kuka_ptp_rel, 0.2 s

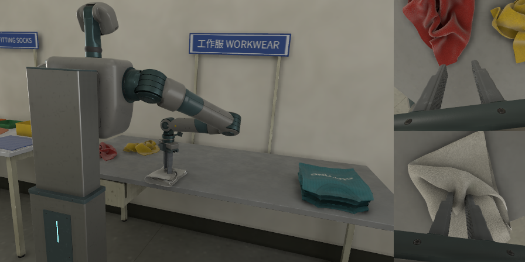R joints 60 42 -92 125 -121 85 120, 426 -173 835, 0 0 -100, -58 -82 0, 22. L joints 99 45 -116 105 91 -70 -67, 590 269 971, 0 0 -100, 82 -58 0, 46. Torso joints 794. Base. Camera -874 -691 1375, 94 26 -22, 28 -96 5

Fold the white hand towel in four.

R: GRIP(22.1)
